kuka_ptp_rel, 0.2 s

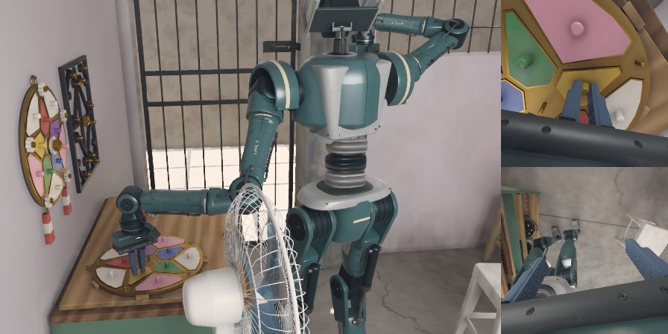R joints -3 113 32 128 -54 97 -132, 285 -304 455, 0 0 -100, 0 -100 0, 110. L joints -36 25 67 85 -137 91 130, 32 645 45, 0 0 -100, -18 98 0, 12. Torso joints 491. Base. Camera -1118 867 753, 84 -42 -34, -45 -89 -1

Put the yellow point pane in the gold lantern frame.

L: PTP_REL {A1 -0.04, A2 -0.10, A3 -0.01, A4 0.19, A5 -0.09, A6 -0.08, A7 0.05}
L: GRIP(23.6)
